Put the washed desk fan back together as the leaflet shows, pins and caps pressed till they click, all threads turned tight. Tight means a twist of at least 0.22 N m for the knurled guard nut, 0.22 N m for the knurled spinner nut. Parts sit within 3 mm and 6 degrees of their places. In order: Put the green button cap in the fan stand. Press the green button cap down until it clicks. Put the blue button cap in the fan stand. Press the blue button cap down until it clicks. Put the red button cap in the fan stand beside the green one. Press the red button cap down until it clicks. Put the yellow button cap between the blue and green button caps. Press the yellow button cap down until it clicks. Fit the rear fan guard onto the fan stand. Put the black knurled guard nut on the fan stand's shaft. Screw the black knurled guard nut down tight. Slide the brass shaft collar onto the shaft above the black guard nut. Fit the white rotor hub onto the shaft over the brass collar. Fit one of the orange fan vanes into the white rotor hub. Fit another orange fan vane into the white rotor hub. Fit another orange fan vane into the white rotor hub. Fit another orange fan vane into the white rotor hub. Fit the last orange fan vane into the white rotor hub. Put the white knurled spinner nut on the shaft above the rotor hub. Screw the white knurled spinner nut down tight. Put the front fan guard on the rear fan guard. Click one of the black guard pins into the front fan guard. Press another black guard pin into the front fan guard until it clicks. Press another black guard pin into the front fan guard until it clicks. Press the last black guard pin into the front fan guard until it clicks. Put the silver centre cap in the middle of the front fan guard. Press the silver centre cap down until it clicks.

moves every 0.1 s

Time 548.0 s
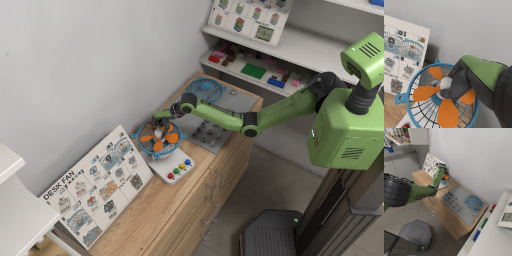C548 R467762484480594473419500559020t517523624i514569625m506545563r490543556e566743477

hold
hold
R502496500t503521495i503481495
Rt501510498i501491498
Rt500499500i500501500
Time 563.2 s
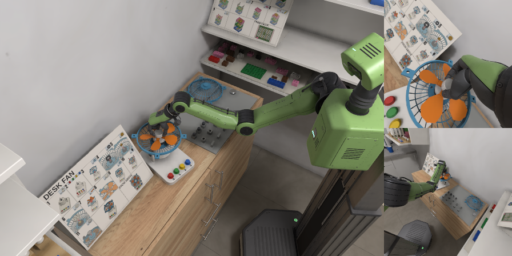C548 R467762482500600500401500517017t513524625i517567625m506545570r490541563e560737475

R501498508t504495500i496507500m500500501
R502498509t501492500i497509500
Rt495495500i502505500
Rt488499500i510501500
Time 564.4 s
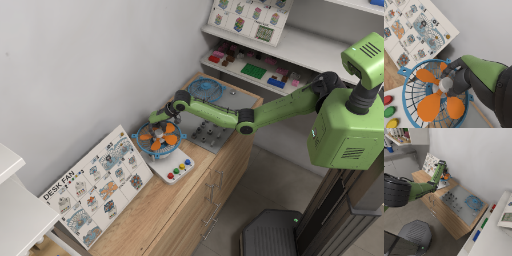C548 R467762484500600500402500518010t498529625i532563626m506545571r490541564e560736476

Rt513508500i493491497
Rt513509499i492491497
Rt514509499
Rt515509498i493491496
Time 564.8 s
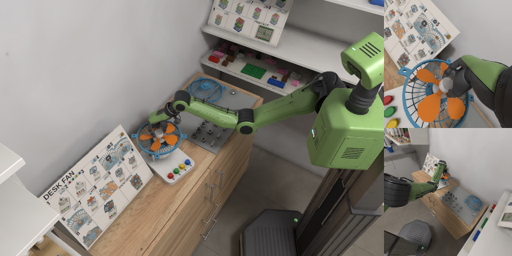C548 R467762484500600500402500517013t498527624i528565626m506545571r490541564e560736475

Rt516510498i494491496
Ri494491497
hold
Rt511508500i497494498
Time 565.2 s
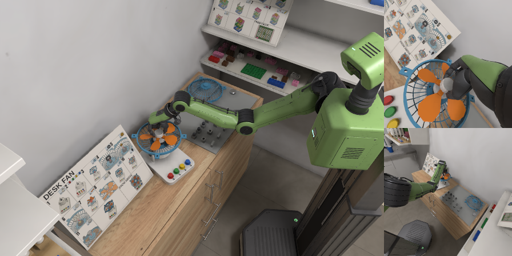C548 R467762483500600500401500517016t500525623i524566625m506545571r490541564e560737475

Rt508499501i499503500
Rt506493501i500508500
Rt507493501i499508500
Rt506496500i497506500
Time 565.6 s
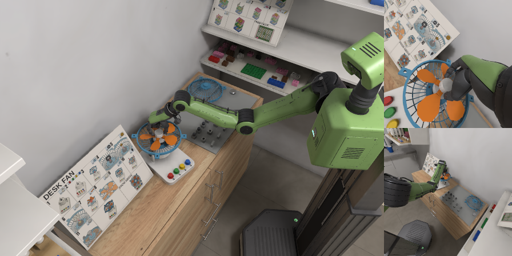C548 R467761484500600500402500517025t506519624i524573625m506545571r490541564e560736475

Rt506497500i494503500
Rt507499500i493501500
Rt499500500i501500500
Rt501500500i499500500m500499502r500500501
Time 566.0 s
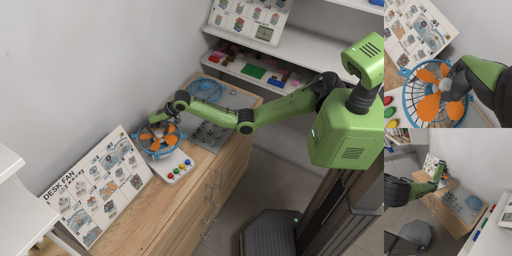C548 R467762484500600500402500518029t512517624i518576625m506545571r490541564e560736475

Rt503500500i498501500m500499503r500499502
Rt504500500r500499502
R500498500
R500493500i499500500
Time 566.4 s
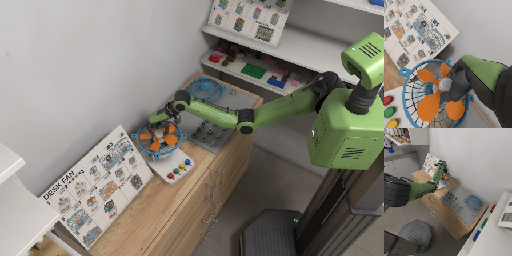C548 R467761484500600500402500518028t515517624i516577625m506543574r490540566e560736475

R500486499
R500478499
R500476499
R500480500
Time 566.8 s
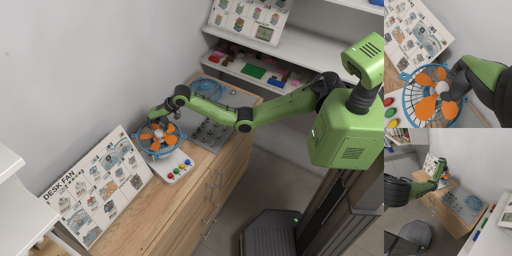C548 R467754484500600500402500518028t515517624i515577625m506543574r490540566e558734476

R500489500
R500495500
R500499500
hold
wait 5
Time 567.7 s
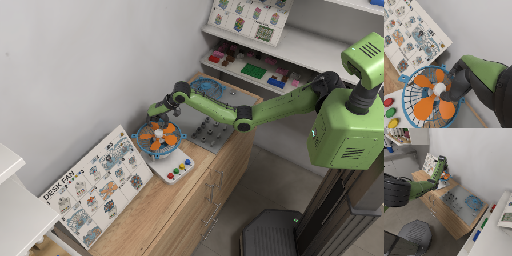C548 R467751484500600500402500518028t515517624i515577625m506543574r490540566e557732476

Ri500501500
Rt500494501i501507501m499501507
Rt500485501i504518501m499509530
Rt501479500i506521500m499536547
Rt501481499i506520498m501558541
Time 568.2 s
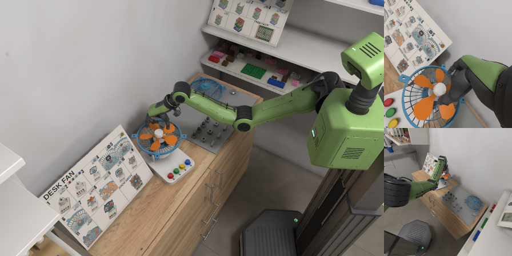C548 R467751484500600500402500518065t515500625i520596626m505563615r490540566e557732476

Rt501488499i504509499m501552521
Rt500492499m501529504
Rt500495498i502503499m500511499
Rt500497499m500504499
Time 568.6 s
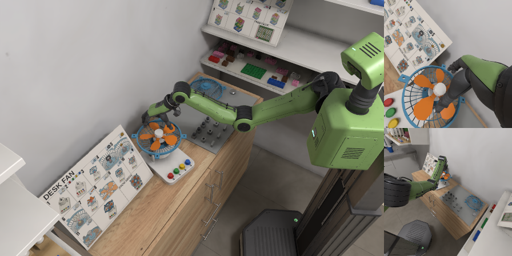C548 R467751484500600500402500518096t515488623i523604625m506605626r490540566e557732476

B500500503
Ri500501500 B500500513
B500500522
B500500523
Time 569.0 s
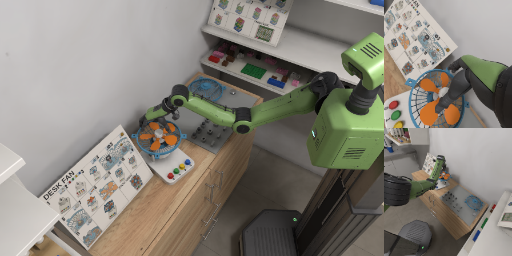C548 R464751477500600500401500514096t516488623i524606624m506606625r490540566e555732473

hold
hold
hold
hold
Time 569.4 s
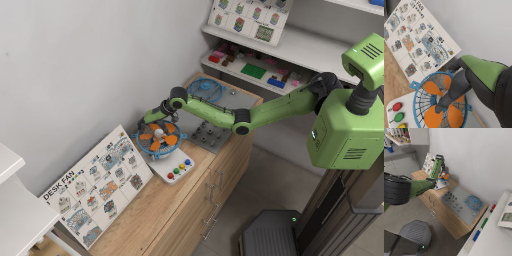C548 R464751475500600500401500513096t516488623i524605625m506606625r490540566e554732471

hold
hold
R504495503500501500500t499508501i500494501m500494500
R509491509500503499500t499514501i500488501m500488500
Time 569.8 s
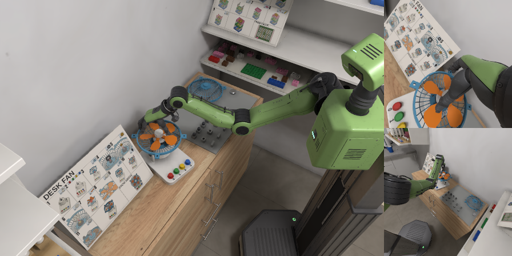C548 R465749476500600500401500514095t515491624i524600626m506603625r490540566e555733472

R512495524499509497500t500514501i500489500m500488500
R513504538498514496500m500488500
R513514552498518495500i500492499m500488500
R513520559499521495500t500503498i500488500m500488500
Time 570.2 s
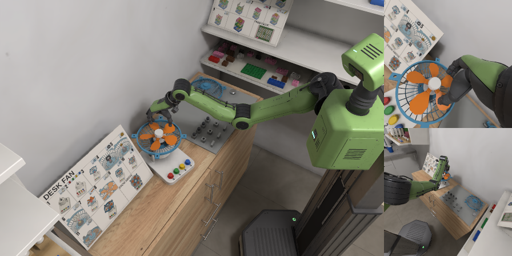C548 R470752493506600497406506535068t515504625i524588625m506586625r490540566e556733480

R514523562499522495500t500509499i500488500m500488500
R515522562499522496500t500511500i500488500m500488500
R517519561500521497500t500512500i500495500m500495500
R520517561500521497500t500510500i500495500m500495500
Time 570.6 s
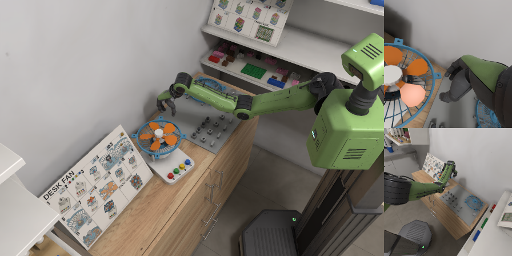C548 R476760515510599493420512559046t515515624i524576625m506575625r490540566e560733493

R523515561500521498500t500501500i500498500m500498500
R525513561501522498500t500507499i500493499m500493499r500500499
R528511561501522499500t499500500i500499500m500499500r500500501
R530509560502521499500t500509499i500496500m500496499r500500499
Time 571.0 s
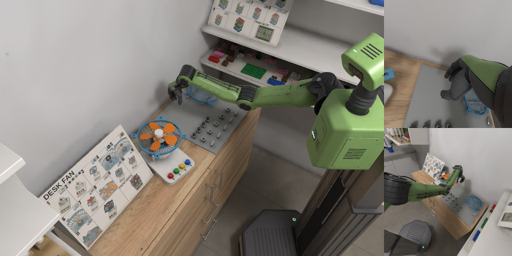C548 R486766541510599490443513581034t515521624i524571625m506570625r490540565e565730505

R532508558502521500500t500501500i500501500m500502500r500500501
R533505557503521500500t500506499i500496499m500498499r500500499
R535503556503520500500t500498501i500501500m500502501r500500501
R537501555504521501500
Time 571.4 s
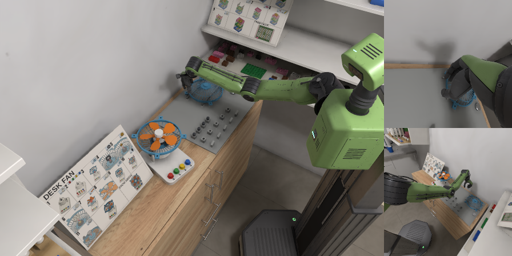C548 R501769568507599491474510596031t515524624i524570625m506570625r490540566e571727515

R539499553504521501500
R541498552504520501500
R542499551505519502500t500499500
R541503548505518502500
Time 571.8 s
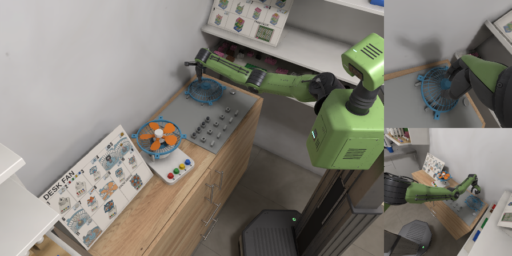C548 R518769590502600496503504600034t515522625i524571625m506571626r490540566e578723525

R535514539504513502500
R527524528503508501500
R517526514502503501500
R507520504
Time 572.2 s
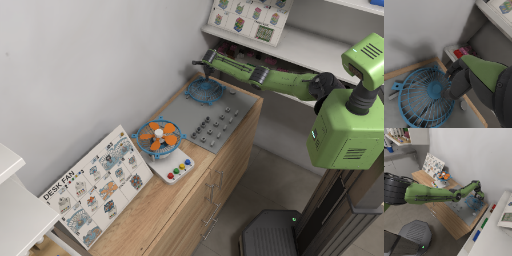C548 R528777601500600499513501599035t515522625i524571625m506571626r490540566e582722528

R501511499501499500500
R500504499
hold
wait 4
R499499499
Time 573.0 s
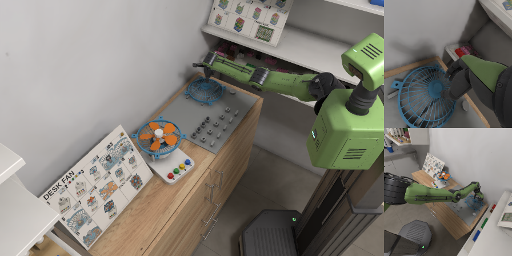C548 R528780601500600500512500599035t515522625i524571625m506571626r490540566e582723528

hold
hold
hold
R498504499501496500500
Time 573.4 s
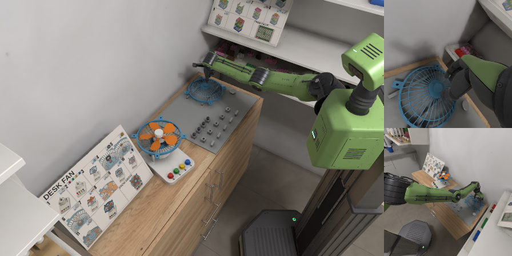C548 R528779600500600500512500599035t515522625i524571625m506571626r490540566e582723528

R495509499502493500500
R495513499501493500500
R497514500501494500500
R498515500501495500500
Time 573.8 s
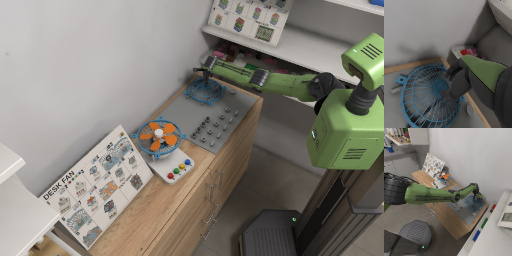C548 R526785600500600502502498600035t515522625i524571625m506571626r490540566e582724526

R500514500500496500500
R500512500500496500500
R499510499500497500500
R500506499
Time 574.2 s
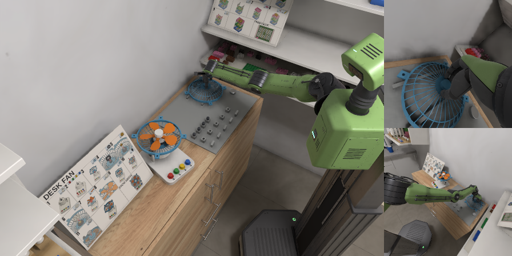C548 R526790600500600502497498600035t515522625i524571625m506571625r490540566e581725526

hold
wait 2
Rt500505500i500496500m500496500
Rt500506500m500495500
Rt500501500i500496500m500495500
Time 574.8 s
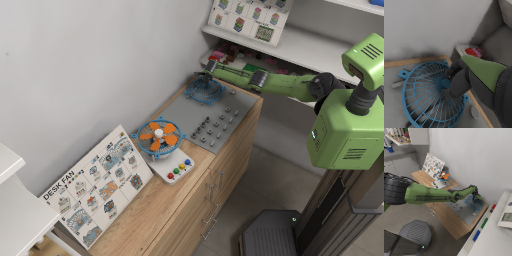C548 R526790600500600502497498600030t515524625i524569625m506568625r490540566e581725525

Rm500495500
Rt500507498m500498499r500500499
Rt501515497i500496499m500497499r500500497
Rt501519496i499494499m500495498
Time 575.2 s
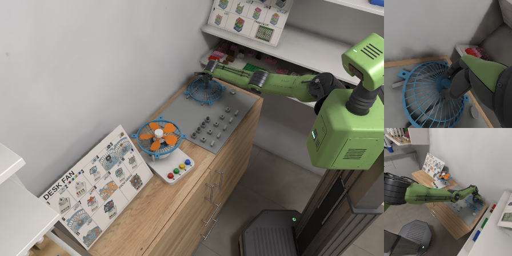C548 R526790600500600502497498600029t515524625i524568625m506567625r490540564e581725526

R499499500t501515497i499495499m500495498r500500497
R500497500500501500500r500500497
R500494500500502500500r500500497
R500491500500502500500r500500497
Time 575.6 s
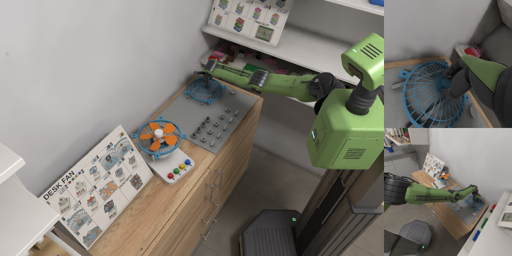C548 R526789600500600502499498600028t515525625i524568626m506568625r490540561e582725526

R499489499500503500500
R500487499500503500500r500501497
R500486500500503500500
R500485500500503500500t501516496i499494498m500493498r500501498
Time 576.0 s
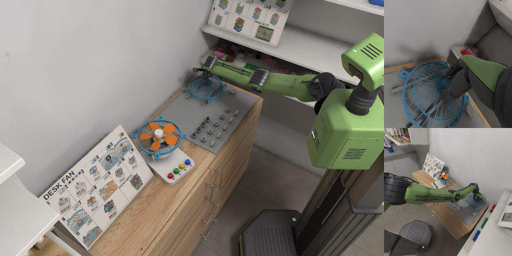C548 R526783600500600502503498600028t515525625i524568626m506568625r490541558e582725526

R500486500500503500500r500501498
R501489500500503500500
R500493500r500501499
hold
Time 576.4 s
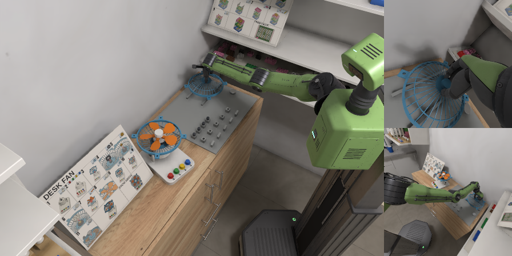C548 R526780600500600502507498600028t515525625i523568625m506567625r490542556e582724527

hold
hold
B500500497
B500500491
B500500486
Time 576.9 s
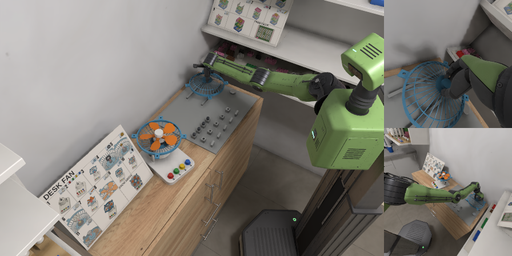C548 R529780602500600502508498600028t515525625i523568625m506567625r490542556e583724528

B500500489
hold
hold
hold
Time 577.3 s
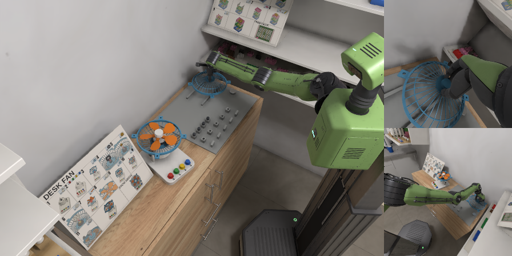C548 R532780603500600502509498600028t515525625i523568625m506567625r490542556e586724529

R500495500 B500500500
R500490500500501500500
R498481500500502500500
R495473497
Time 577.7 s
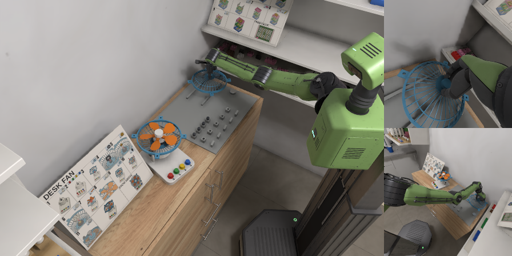C548 R531774604500600502511498599028t515525625i523568625m506567625r490542556e586723529

R490467492499500500500
R486465485498499499500
R480471477497495499500
R474480471496491499500
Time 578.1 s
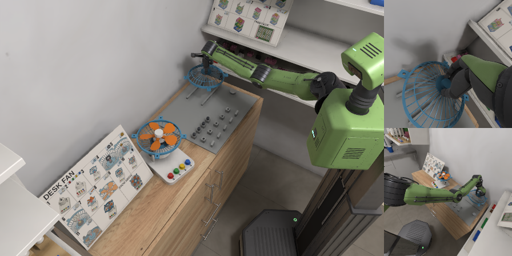C548 R526762598501600499508501600028t515525625i523568625m506567625r490542556e583721529

R470489467496488499500
R468494465496487499500
R468498463497486499500
R469497463497485499500
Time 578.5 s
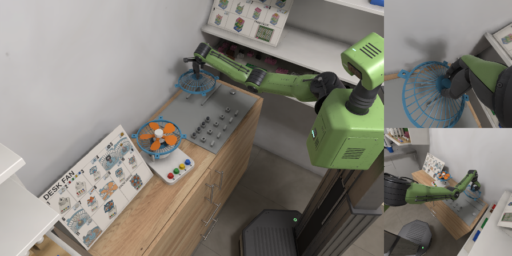C548 R511759581503600494487506599028t515525625i523568625m506567625r490542556e577722524

R470496462497485499500
R470495461497486500500
R471494461498486500500
R472493461498485500500
